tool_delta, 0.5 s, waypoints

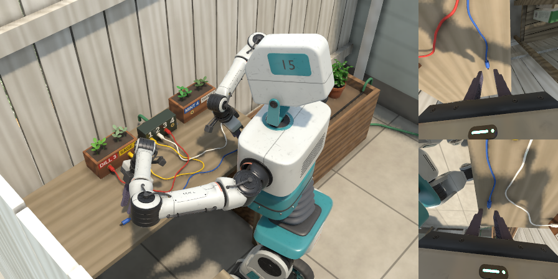R 94 1427 1411, 33 91 23, -58 0 82, 32. L -318 1427 1064, -32 91 -26, 62 0 -78, 32. Base. Camera 1511, -1 71 70, 100 2 0

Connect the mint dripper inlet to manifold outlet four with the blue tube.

R513502569498510494500 L516498570499511497500 B500500500
